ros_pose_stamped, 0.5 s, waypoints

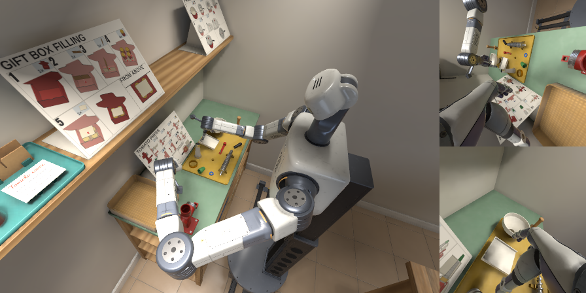R 593 -369 969, 19 -4 -98, -4 -100 4, 96, tips 15 -12 123, 24 105 124, 6 106 125, -10 40 67, -22 39 64. L 596 101 1091, 59 0 -80, 30 93 22, 96, tips 15 12 123, 21 -106 124, 4 -106 125, -13 -107 122, -28 -104 102. Base. Camera 198 572 1891, 21 -67 -72, -93 -36 6
right_pose: {position: {x: 0.5926, y: -0.3695, z: 0.9693}, orientation: {x: 0.995, y: -0.018, z: 0.096, w: 0.020}}
right_gripper: {position: 0.0960}
right_thumb: {thumb_x: 0.0151, thumb_y: -0.0123, thumb_z: 0.1230}
right_index: {index_x: 0.0239, index_y: 0.1054, index_z: 0.1244}
right_middle: {middle_x: 0.0059, middle_y: 0.1063, middle_z: 0.1253}
right_ring: {ring_x: -0.0104, ring_y: 0.0401, ring_z: 0.0672}
right_little: {little_x: -0.0217, little_y: 0.0386, little_z: 0.0640}
left_pose: {position: {x: 0.5958, y: 0.1011, z: 1.0912}, orientation: {x: 0.181, y: 0.932, z: 0.060, w: 0.307}}
left_gripper: {position: 0.0960}
left_thumb: {thumb_x: 0.0151, thumb_y: 0.0120, thumb_z: 0.1231}
left_index: {index_x: 0.0211, index_y: -0.1057, index_z: 0.1242}
left_middle: {middle_x: 0.0040, middle_y: -0.1062, middle_z: 0.1253}
left_ring: {ring_x: -0.0125, ring_y: -0.1069, ring_z: 0.1215}
left_little: {little_x: -0.0281, little_y: -0.1044, little_z: 0.1022}
base: {forward: 0.0000, left: 0.0000, turn_left: 0.000}

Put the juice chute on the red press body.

right_pose: {position: {x: 0.5949, y: -0.3697, z: 0.9363}, orientation: {x: 0.995, y: -0.016, z: 0.096, w: 0.020}}
right_gripper: {position: 0.0653}
right_thumb: {thumb_x: 0.0152, thumb_y: 0.0084, thumb_z: 0.1243}
right_index: {index_x: 0.0238, index_y: 0.0832, index_z: 0.1256}
right_middle: {middle_x: 0.0058, middle_y: 0.0860, middle_z: 0.1253}
right_ring: {ring_x: -0.0095, ring_y: 0.0402, ring_z: 0.0659}
right_little: {little_x: -0.0207, little_y: 0.0386, little_z: 0.0598}
left_thumb: {thumb_x: 0.0150, thumb_y: 0.0120, thumb_z: 0.1231}
left_index: {index_x: 0.0211, index_y: -0.1056, index_z: 0.1242}
left_middle: {middle_x: 0.0039, middle_y: -0.1062, middle_z: 0.1253}
base: {forward: 0.0000, left: -0.0003, turn_left: 0.000}
